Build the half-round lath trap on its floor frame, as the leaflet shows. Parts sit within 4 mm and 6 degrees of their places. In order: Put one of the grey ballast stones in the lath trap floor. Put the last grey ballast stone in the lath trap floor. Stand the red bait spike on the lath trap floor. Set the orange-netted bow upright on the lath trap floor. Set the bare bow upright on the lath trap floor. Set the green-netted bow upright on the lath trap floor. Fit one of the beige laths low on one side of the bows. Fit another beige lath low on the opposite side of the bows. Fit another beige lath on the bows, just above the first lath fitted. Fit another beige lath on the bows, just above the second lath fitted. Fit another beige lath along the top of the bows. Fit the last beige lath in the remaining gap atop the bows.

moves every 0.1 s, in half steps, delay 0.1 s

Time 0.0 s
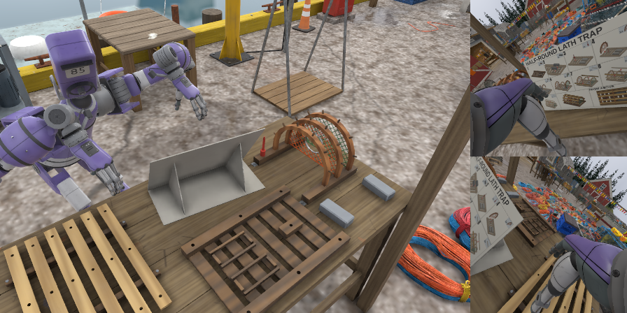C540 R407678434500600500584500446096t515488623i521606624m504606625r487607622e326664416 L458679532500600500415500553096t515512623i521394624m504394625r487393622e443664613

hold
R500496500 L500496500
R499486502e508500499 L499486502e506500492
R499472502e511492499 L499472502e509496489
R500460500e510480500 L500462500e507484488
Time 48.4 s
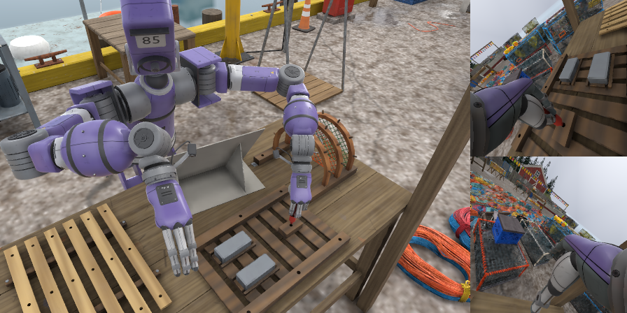C540 R477642350508596474538473411096t515488623i521606624m504606625r487607622e390620393 L553712436502600496504503600000t516460624i524449625m506444625r490457555e553644532

L496506507487500494500t498490496
L498506506488500496500e498500519
L499508504
L500510500
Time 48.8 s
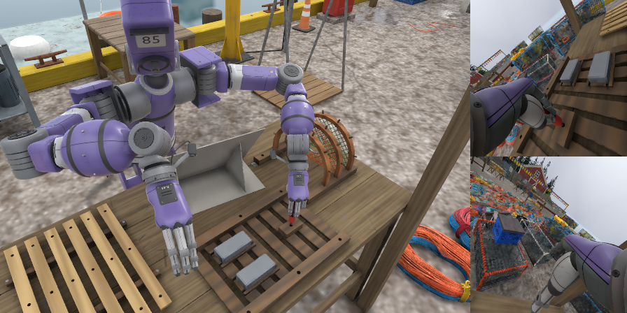C540 R477642350508596474538473411096t515488623i521606624m504606625r487607622e390619394 L553713437505599488504512599000t515460624i524449625m506444625r490457555e552645537

L498514499
L501512498
hold
hold
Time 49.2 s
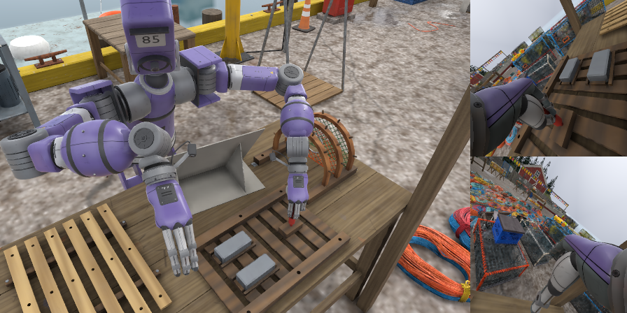C540 R477643350508596474538473411096t515488623i521606624m504606625r487607622e390619394 L553716437505599488504512599000t515460624i524449625m506444625r490457555e552645537

hold
L500506500
L500512500
L499516502
L500514500t499492497i500502499m500507496
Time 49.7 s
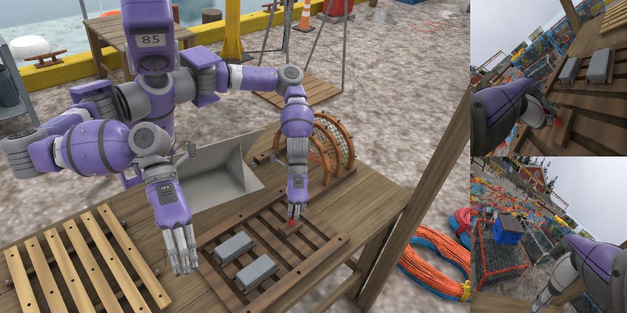C540 R477642350508596474538473411096t515488623i521606624m504606625r487607622e390619394 L553717437505599488504512599000t515460624i524449625m506444625r490457555e552646536

L500508500t500497499i500501500m500502499
L500504500t500501500i500499500m500499500
Lt500501500i500498500m500499500
Lt500502500i500498500m500499500
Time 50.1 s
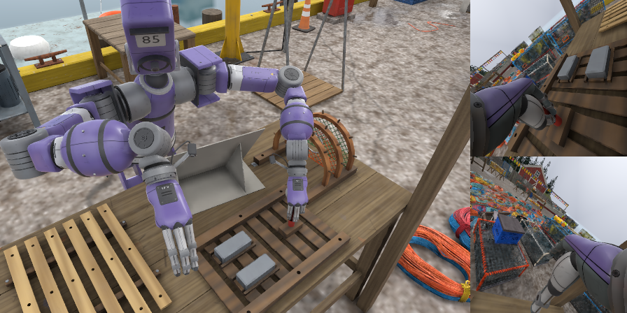C540 R477642350508596474538473411096t515488623i521606624m504606625r487607622e390619394 L552719437505599488504512599000t515461624i524448625m506443626r490457555e552647536

Lt500502500i500497500m500498500
Lt500506500i501492500m500495500r500501502
Lt500511500i500485500m500488499r500501505
Lt500509500i499488500m500492499r500503506
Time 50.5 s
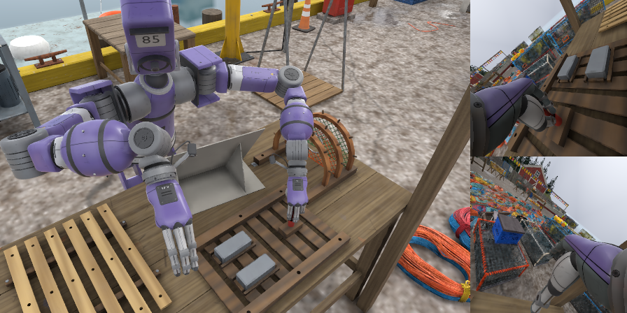C540 R477642350508596474538473411096t515488623i521606624m504606625r487607622e390619394 L552719437505599488504512599007t515464624i524444625m506440626r490457556e552647536

Lm500496500r500502506
Lr500501505
Lr500500504
hold
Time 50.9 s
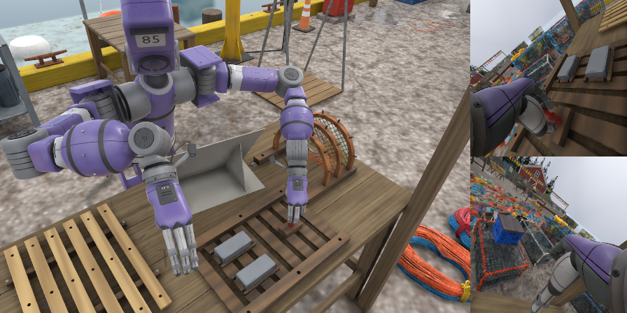C540 R477642350508596474538473411096t515488623i521606624m504606625r487607622e390619394 L552719437505599488504512599026t515473624i523432625m506432625r490460563e552647536

hold
L500480500r500500501
L500458500
L500436500
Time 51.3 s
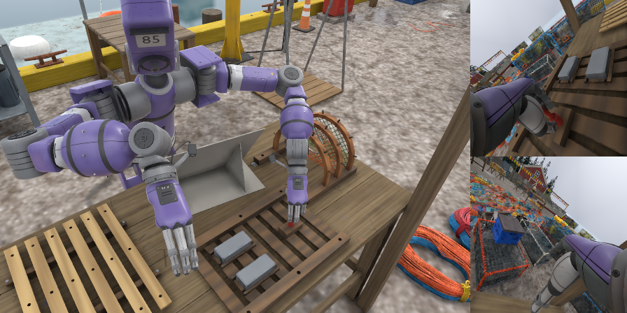C540 R477642350508596474538473411096t515488623i521606624m504606625r487607622e390619394 L553717437505599487504512599026t515474624i523432625m506433625r490460566e552646536

L500426500t500504500i500497500m500496500
L500422500500502500500t500505500i500496500
L502418504500504497500m500496500e498468519
L517422524495510493500
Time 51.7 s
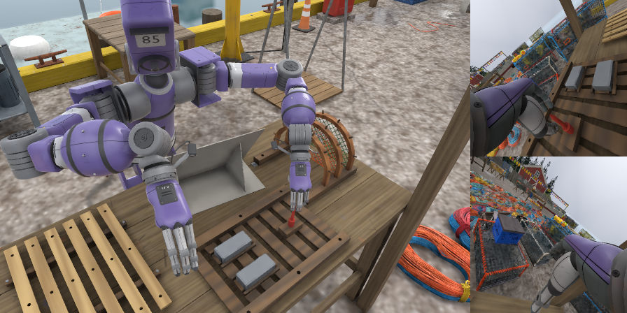C540 R477642350508596474538473411096t515488623i521606624m504606625r487607622e390619394 L553701437505599487505512599033t515477624i523429625m506429625r490460566e552642539

L535422546491514492500
L547438572489516491500
L553452587489516491500
L553466597490516490500
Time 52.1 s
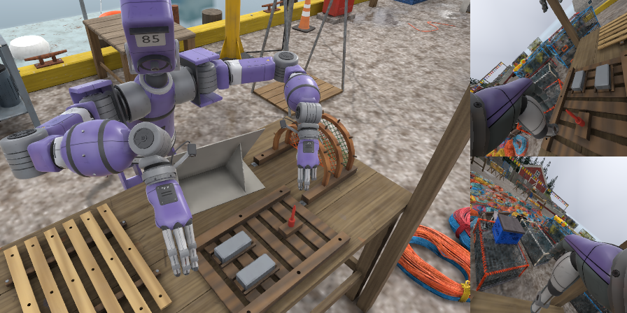C540 R477643350508596474538473411096t515488623i521606624m504606625r487607622e390619394 L560687448510598480515518597035t515478624i523428625m506428625r490460566e550638551

L550472597492516488500
L547476600494520485500
L545476603495522483500
L539478607498524480500
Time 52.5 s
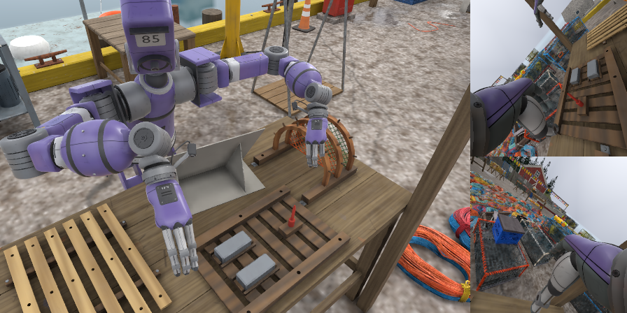C540 R477642350508596474538473411096t515488623i521606624m504606625r487607622e390619394 L570681468515595473529522593035t515478624i523428625m506428625r490460566e542640568

L537480607499526479500e464508551
L534482607499528479500e467512543
Re501504498 L532482609501530477500e467514538
L528480611501530477500
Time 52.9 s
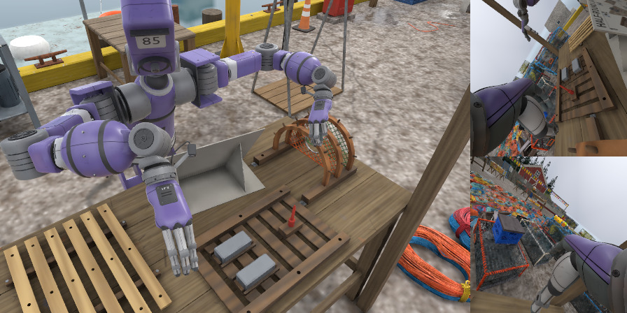C540 R477643350508596474538473411096t515488623i521606624m504606625r487607622e390620393 L578676490524591467549518585035t515478624i523428625m506428625r490460566e535641579

L524482610502530476500
L521490610503528477500
L518492610502528478500
L515508602504528480500
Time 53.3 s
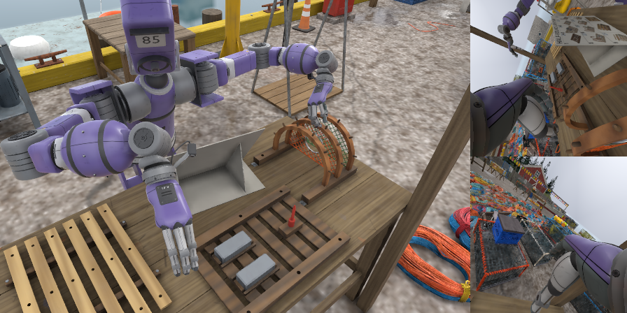C540 R477642350508596474538473411096t515488623i521606624m504606625r487607622e390620393 L583673510531587462566509575035t515478624i523428625m506428625r490460566e528643586

L510524583502526481500
L506536549502516488500
L503538518
L502526501
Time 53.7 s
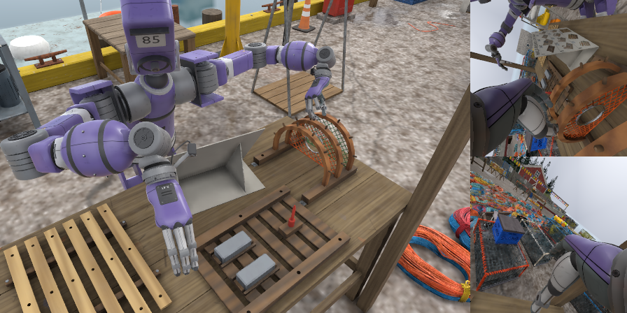C540 R477642350508596474538473411096t515488623i521606624m504606625r487607622e390620393 L585676527534583456578501562035t515478624i523428625m506428625r490460566e524644589

hold
L500502500
hold
L500502500
L500512497e500508497
L500526497t500498500i500501500m500503500
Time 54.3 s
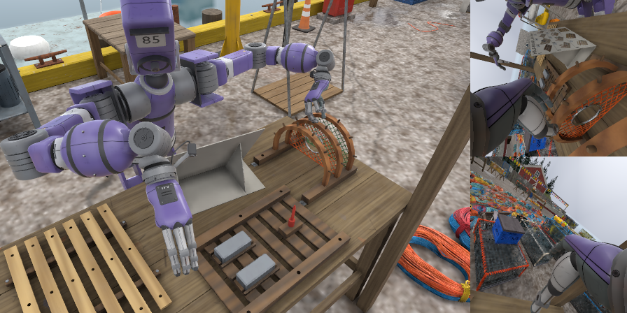C540 R477642350508596474538473411096t515488623i521606624m504606625r487607622e390620393 L585679527534583457578500562035t515478624i523428625m506428625r490460566e524645589

L498532499501500498500t500495500i500504500m500505500
L499532502m500505500
L500520500t500496500i500504500m500505500
L500508500t500497500i500504500m500505500
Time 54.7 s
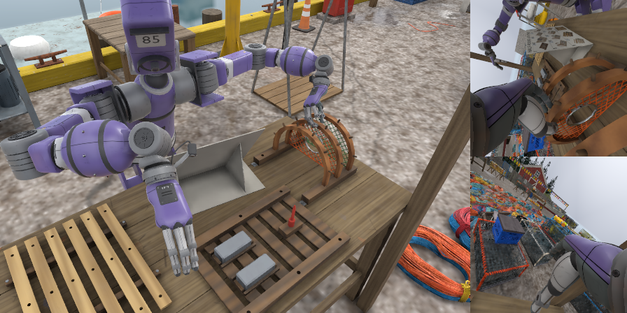C540 R477642350508596474538473411096t515488623i521606624m504606625r487607622e390620393 L585685527535583457578499562028t515474624i523432625m506432625r490460566e523646589

Lt500497500m500505500
Lt500497500i500504500m500506499
Lt500496500i500504500m500506499
Lt500501500m500501500
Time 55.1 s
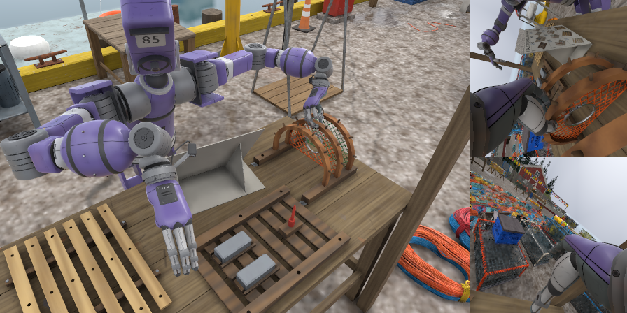C540 R477642350508596474538473411096t515488623i521606624m504606625r487607622e390620393 L585686527535583457578499562019t515471624i523436625m506438625r490460566e523646589

Li500504500
Li500504501
L500498500i500504500
L500484500t500495499i500500499m500502499
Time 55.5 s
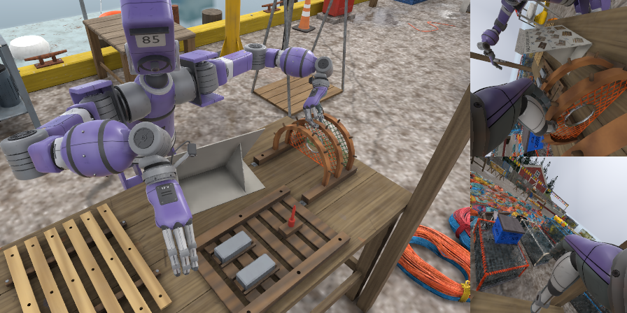C540 R477642350508596474538473411096t515488623i521606624m504606625r487607622e390620393 L585686527535583457578499562019t515473624i523439625m506439626r490460566e523646589

L500466500t501489498i500502498m500505498r500500498
L500448500t501485496i499504498m500506497r500500497
L500436500i499505498r500500497
L500420497502500501500i499504499m500503499r500500497
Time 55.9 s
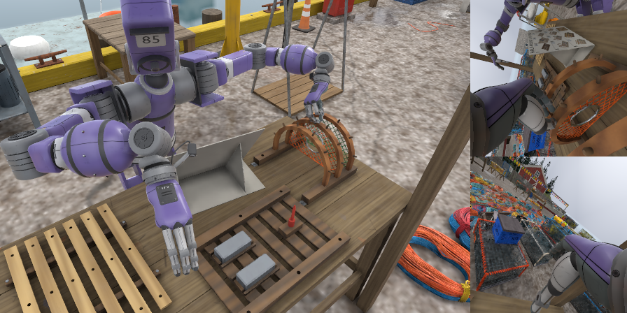C540 R477642350508596474538473411096t515488623i521606624m504606625r487607622e390620393 L585680527535583457578499562006t516464623i523442624m506443624r490460564e524645589

L499406494t499508503i501497501m500498502r500500503
L498392490503498500500t499506504i501499502m500500503
L494390485503496500500t499504503i501500502m500501502r500500503
L492388475506492499500t500497501i500503501m500504501
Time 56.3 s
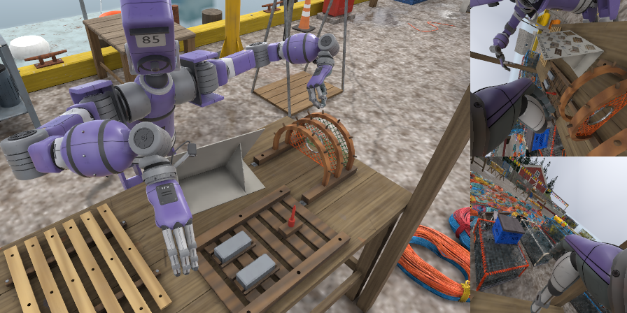C540 R477642350508596474538473411096t515488623i521606624m504606625r487607622e390620393 L585661526535584458578499563007t515465624i523442625m506444625r490460565e527643587

L491394467507492498500t500494500i500505500m500505500
L488404449508490499500i500506500
L485416433510488498500t500495500
L480434414510488498500t500496499i499503499m500502499
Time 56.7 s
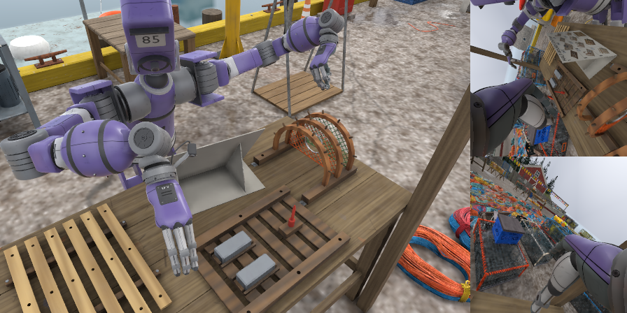C540 R477642350508596474538473411096t515488623i521606624m504606625r487607622e390620393 L583639520538586464574495567000t515461624i524447626m506449625r490460566e535638579

L477458401507492498500t500491497i499505498m499504498r500500498
L478482394504496498500t500493497i499504498m500503498r500500497
L479504393t500496499i500503499m500502499r500500497e521486458
L481524394497502500500i499502499r500500497e515492469
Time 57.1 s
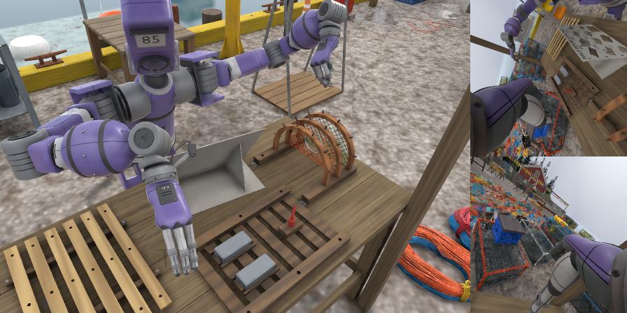C540 R477642350508596474538473411096t515488623i521606624m504606625r487607622e390620393 L578629500541587472570490571000t515458624i524450625m506450625r490460564e542633567

L482534398493504502500r500499498e513496472
L483548401493506502500r500499498
L485556405492508501500
L486566409490510502500
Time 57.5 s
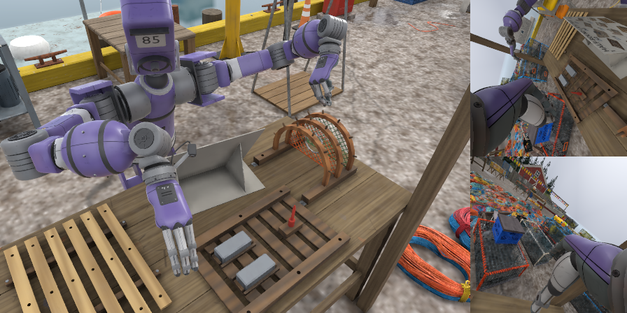C540 R477643350508596474538473411096t515488623i521606624m504606625r487607622e390620393 L574636479540586469571492570000t515458624i523449625m507450625r490459561e546632560

L489572416490510502500
L489578424492510501500
L490586430492508501500
L493592442493506502500
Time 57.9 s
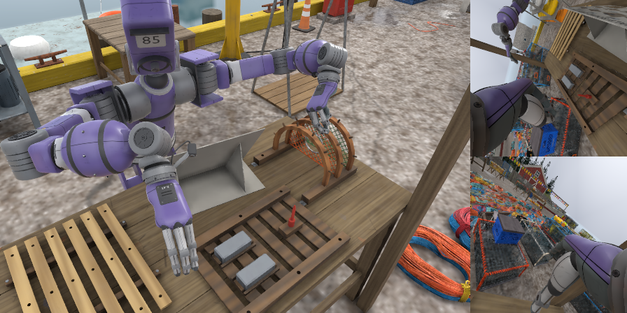C540 R477642350508596474538473411096t515488623i521606624m504606625r487607622e390620393 L571650461537585462576496565000t515458624i523449625m507450625r490459561e548635554

L495598455494504501500
L497586475496504499500e501516498
L497574487
L500554497
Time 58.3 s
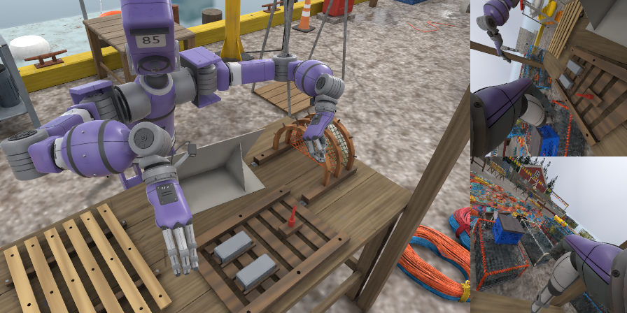C540 R477642350508596474538473411096t515488623i521606624m504606625r487607622e390620393 L570669451534584458578499562000t515458624i523449625m507450625r490459561e550640551

L500544500
L502524501
hold
L500500500
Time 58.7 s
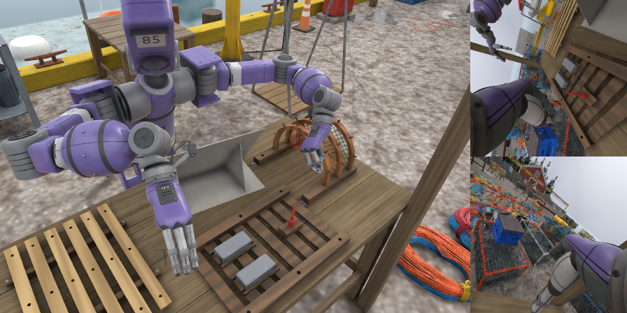C540 R477642350508596474538473411096t515488623i521606624m504606625r487607622e390620393 L570678450535583457578499562000t515458624i523449625m507450625r490459561e549642552

hold
hold
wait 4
L494500508503496497500
L489498517504490493500t500500499i500498500m500498500r500500501
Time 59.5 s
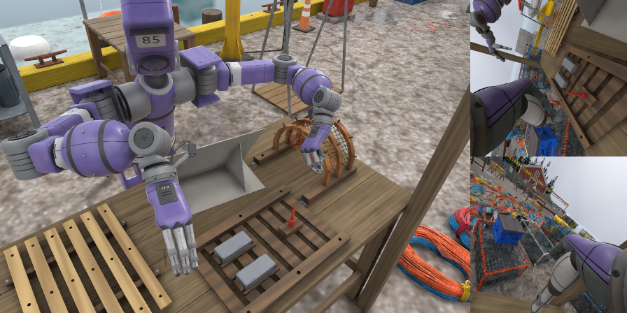C540 R477642350508596474538473411096t515488623i521606624m504606625r487607622e390620393 L570678450535583457578499562000t515458624i523449625m507450625r490459561e549642552

L483496527504482488500t500510500i501487502m500488501r500501503
L479496532505476484500t500519500i501483500m501484500r500501505
L481504526508474481500t500518500i500485500m500483500
L484512510509472479500i499489499m500489500
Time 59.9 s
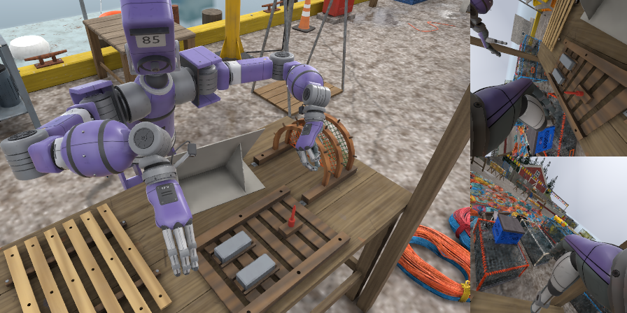C540 R477642350508596474538473411096t515488623i521606624m504606625r487607622e390620393 L567677455546582465570491571013t515467624i524439626m507439626r490460564e547641558

L482528488514474480500m499494500r500500501
L479540472516478480500i500497500
L488546480515486484500
L503542505509494492500
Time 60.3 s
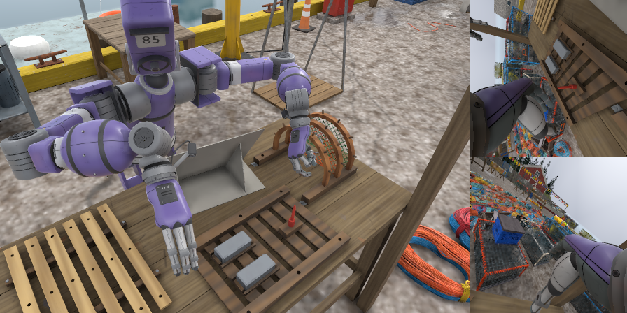C540 R477642350508596474538473411096t515488623i521606624m504606625r487607622e390620393 L564682455563576482554475580034t515478624i523428625m506428625r490460566e548641555

L525520549502500501500
L538496583495504509500
L543478599493506512500
L542474604494506511500
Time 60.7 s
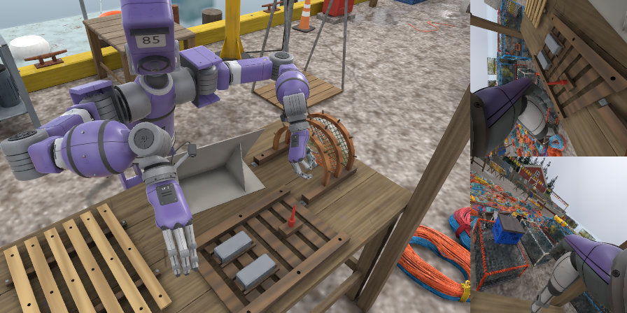C540 R477643350508596474538473411096t515488623i521606624m504606625r487607622e390620393 L567687460565575486552471581035t515478624i524428626m506428625r490460566e546642561

L539472601494508511500
L538472603494508511500
L535470606494510511500e451500560
L529470604495512509500e455506549
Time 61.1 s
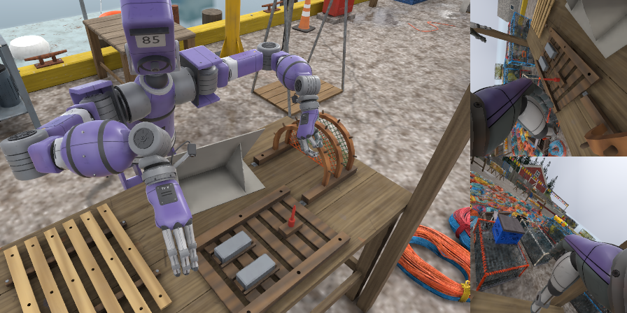C540 R477642350508596474538473411096t515488623i521606624m504606625r487607622e390620393 L576681484556580478559481579035t515478624i524428626m506428625r490460566e535639579

L528470605494514511500e460510540
L528472605494516511500
L527476607494518511500
L522480609494518511500
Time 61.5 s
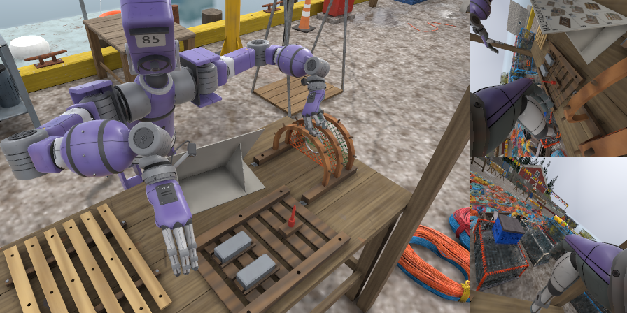C540 R477642350508596474538473411096t515488623i521606624m504606625r487607622e390620393 L581675505548582469567489573035t515478624i524428626m506428625r490460566e526641587

L517500596494520513500
L512518580494520513500
L509534543
L505536517500504503500
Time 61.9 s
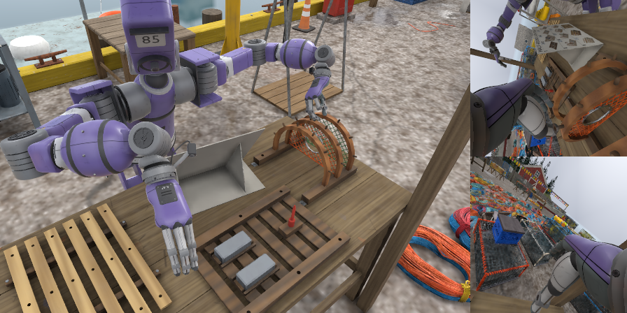C540 R477642350508596474538473411096t515488623i521606624m504606625r487607622e390620393 L585674525536583458577499564035t515478624i524428626m506428625r490460566e524641589

L502526501
hold
hold
hold
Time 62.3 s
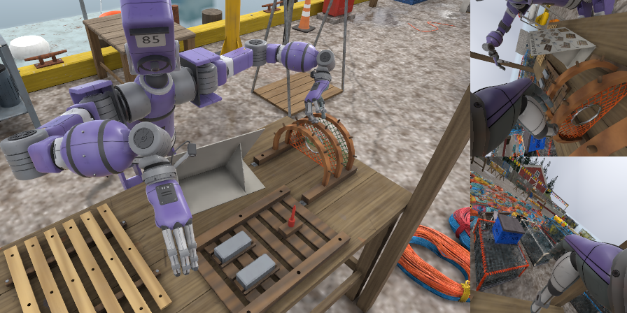C540 R477642350508596474538473411096t515488623i521606624m504606625r487607622e390620393 L585680527534584457578500562035t515478624i524428626m506428625r490460566e524641589

L498512499
L497524500t500498501i500504500m500503500
L497532500502500501500t500496501i500506500m500505500
L500530500t500495500i500506500m500505500
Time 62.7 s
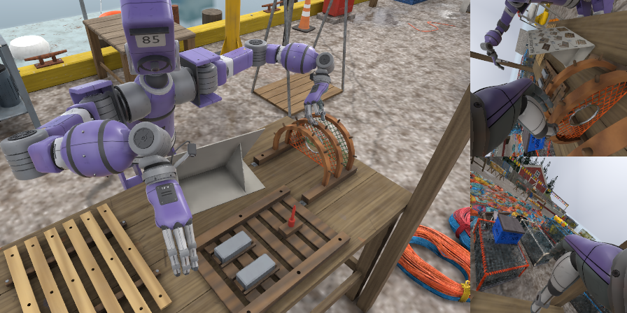C540 R477642350508596474538473411096t515488623i521606624m504606625r487607622e390620393 L585683527534584458578500562032t515477624i524430626m506430625r490460566e524642589

L500520500t500494500i500506500m500505500
L500508500t500494500i500506500m500505500
Li500506500m500505500
Lt500495500i500506500m500505500
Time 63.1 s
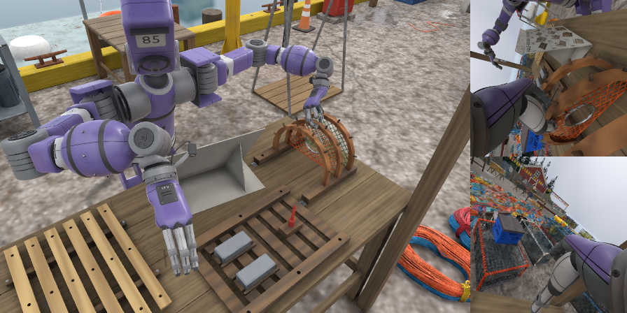C540 R477642350508596474538473411096t515488623i521606624m504606625r487607622e390620393 L585686527534584458578500562019t515471625i524437626m506436625r490460566e524642589

Lt500500499i500501500m500505500
Lt500495499i499504499m500501499
L500500500t501488497i499506498m500503498r500500498
Lt502481495i499509497m500506497r500500497
Lt502480494i498510497m500508497r500500497
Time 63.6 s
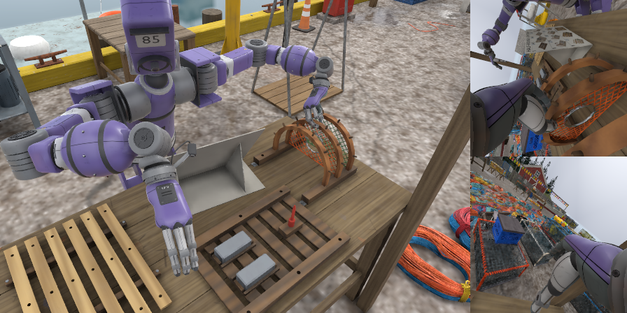C540 R477642350508596474538473411096t515488623i521606624m504606625r487607622e390620393 L585686527534584458578500562016t515470625i524439626m506439625r490460566e524642589

Li498511496r500500497
Lr500500497
Lr500500497
L500496500
